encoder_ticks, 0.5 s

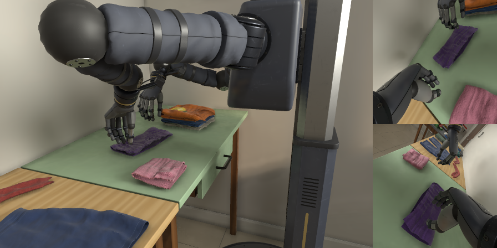R joints 44 35 -45 105 80 -81 -37, 471 -88 898, -1 0 -100, 5 100 0, 44, tips 15 17 124, 21 77 125, 4 76 125, -12 77 122, -27 79 109. L joints 103 62 -122 134 52 -49 56, 414 182 904, -7 4 -100, -86 51 8, 10, tips 15 -34 125, 21 -60 126, 4 -59 125, -13 -59 122, -28 -62 109. Torso joints 684. Base. Camera -70 824 1201, 39 -87 -31, -92 -39 -4
2552,2450,1539,3237,2955,1131,1630,44,15,17,124,21,77,125,4,76,125,-12,77,122,-27,79,109,3221,2755,654,3572,2639,1491,2682,10,15,-34,125,21,-60,126,4,-59,125,-13,-59,122,-28,-62,109,684,0,0,2048

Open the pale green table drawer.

2549,2412,1516,3218,2909,1155,1662,46,15,17,125,21,77,125,4,77,125,-12,78,122,-27,80,109,3219,2755,653,3570,2639,1494,2679,10,15,-34,125,21,-60,126,4,-60,126,-13,-60,122,-28,-62,109,684,0,0,2048
